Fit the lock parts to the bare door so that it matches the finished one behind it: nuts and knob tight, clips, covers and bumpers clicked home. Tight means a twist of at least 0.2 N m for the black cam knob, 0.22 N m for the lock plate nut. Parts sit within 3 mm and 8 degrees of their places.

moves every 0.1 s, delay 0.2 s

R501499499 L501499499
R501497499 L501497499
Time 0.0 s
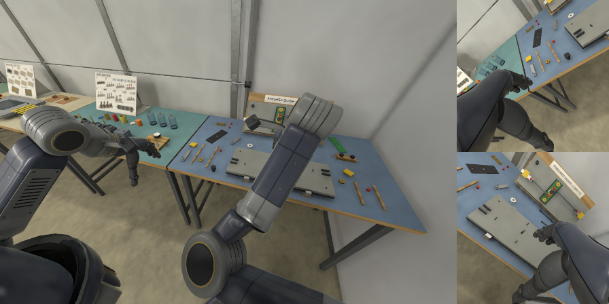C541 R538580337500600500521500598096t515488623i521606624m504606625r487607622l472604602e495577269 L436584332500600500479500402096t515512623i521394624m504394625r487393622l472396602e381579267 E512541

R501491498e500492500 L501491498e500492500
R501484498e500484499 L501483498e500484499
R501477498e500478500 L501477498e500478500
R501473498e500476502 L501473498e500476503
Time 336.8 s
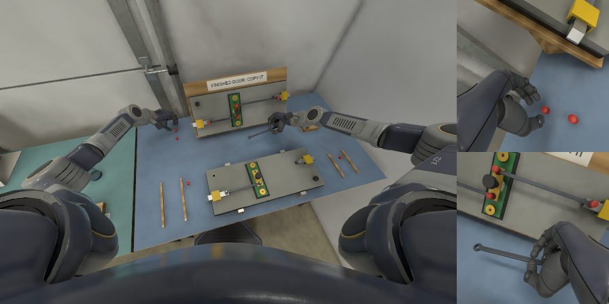C560 R551644363459591489475500597000t518536606i519554608m506544567r490541560l479540554e615560285 L426656382505600507449508414024t515473625i524434625m506434625r490460566l479461560e394588283 E500560

R506497449498500506500e519505457
R505500448498499506500m500500499e516509454
R504500452499499506500e512510455
R504500458498499505500e508511458
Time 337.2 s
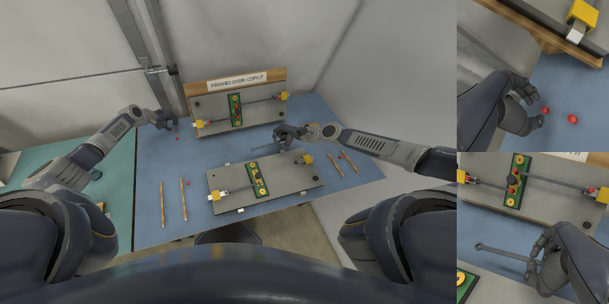C560 R553642341452587488475500597000t518536607i519554608m506545565r490542558l478541552e624561266 L426656382505600507449508414024t515473625i524434625m506434625r490460566l479461560e394589283 E500560

R503500465498499504500e504511464
R502500471499499503500e502508469
R501500480499500502500e500506480
R501500491e500502492
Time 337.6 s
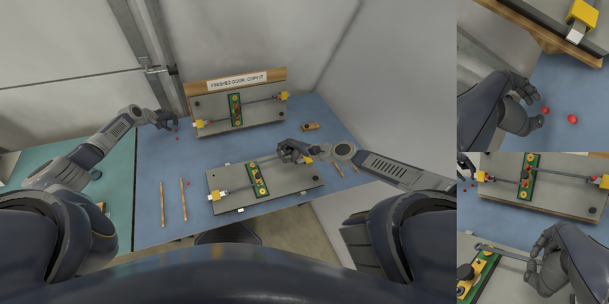C560 R554642325446583486474500597000t518536607i519554608m506545565r490542558l478541552e626565249 L426656382505600507449508414024t515473625i524434625m506434625r490460566l479461560e394589283 E500560

hold
hold
hold
R500505499
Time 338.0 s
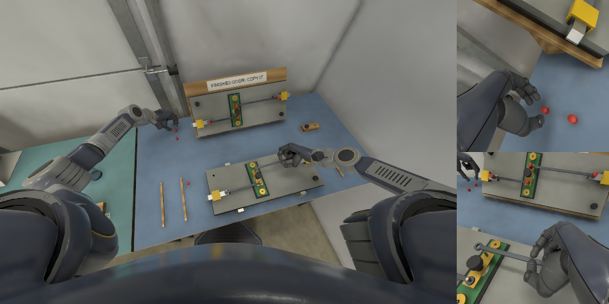C560 R554642323446583486475500597000t518536607i519554608m506545565r490542558l478541552e626565246 L426656382505600507449508414024t515473625i524434625m506434625r490460566l479461560e394589283 E500560

R500511498500500501500
R500515498500501502500e496518497
R501515499500503503500e496517496
R502510500500502503500e496514496
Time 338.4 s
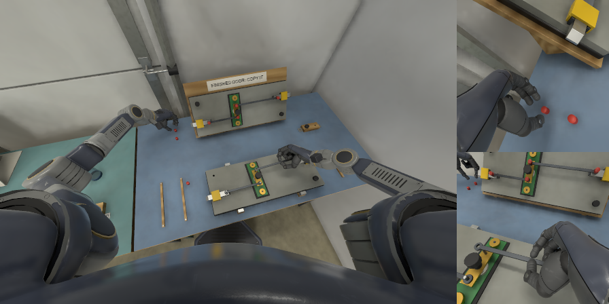C560 R554647323444582486475500597000t518536607i519554608m506545565r490542558l478541552e625570245 L426656382505600507449508414024t515473625i524434625m506434625r490460566l479461560e394589283 E500560

R502504501e497510497
R501501500500500501500e498506499
R500501499499500501500
R499500499499500501500
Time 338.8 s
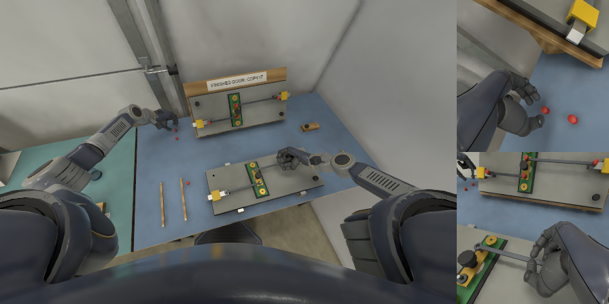C560 R555649323441580487477499597000t518536607i519554608m506545565r490542558l478541552e624574243 L426656382505600507449508414024t515473625i524434625m506434625r490460566l479461560e394588283 E500560

R498500499500500501500
hold
R500500498500501501500
R501500498
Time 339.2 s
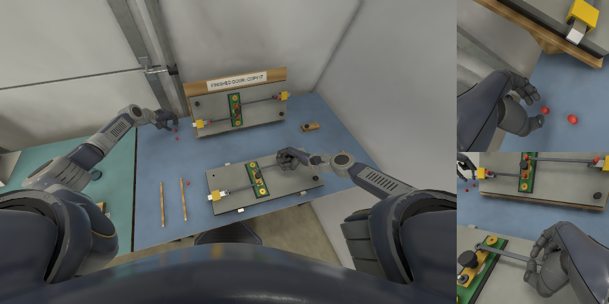C560 R555650323440579486477500597000t518536607i519554608m506545565r490542558l478541552e623575243 L426656382505600507449508414024t515473625i524434625m506434625r490460566l479461560e394588283 E500560

hold
R501500500500500501500
hold
R500501499500499501500
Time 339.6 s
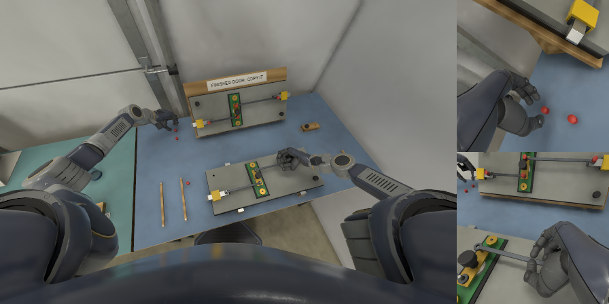C560 R555650323439578486478500598000t518536607i519554608m506545565r490542558l478541552e623577242 L426656382505600507449508414024t515473625i524434625m506434625r490460566l479461560e394588283 E500560

R499501499499499502500
hold
hold
hold
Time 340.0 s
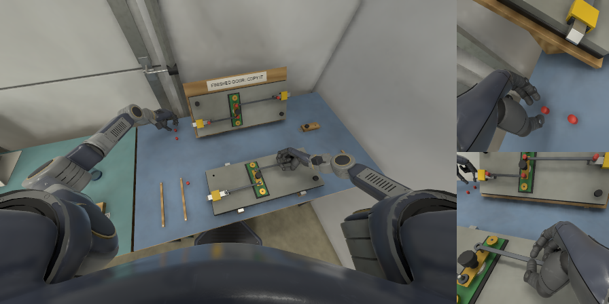C560 R555651323438577485477500597000t518536607i519554608m506545565r490542558l478541552e622578242 L426656382505600507449508414024t515473625i524434625m506434625r490460566l479461560e394588283 E500560

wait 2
R500500499500500499500
R499500499
R498501499500500498500
R499501498501500498500
R500500498
